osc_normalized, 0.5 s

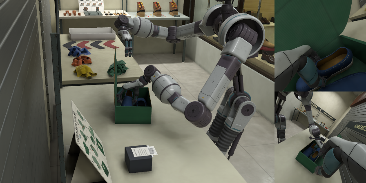R 621 -309 312, -3 22 -97, -14 96 22, 43, tips 21 26 153, 30 90 154, 5 89 155. L 630 -9 81, 18 4 -98, -98 4 -18, 55, tips 20 -18 153, 30 -93 154, 6 -94 154. Base. Camera 693 1938 945, -6 -92 -38, -100 5 3

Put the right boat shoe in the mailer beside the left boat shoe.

[0.000, 0.000, 0.000, 0.000, 0.000, 0.000, 0.27, 0.000, 0.000, 0.000, 0.000, 0.000, 0.000, 0.000, 0.000, 0.000, 0.001, 0.004, -0.061, 0.000, 0.000, 0.000, 0.32, 0.009, -0.001, -0.001, 0.000, 0.000, 0.000, 0.000, 0.000, 0.000, 0.000, 0.000, 0.000]
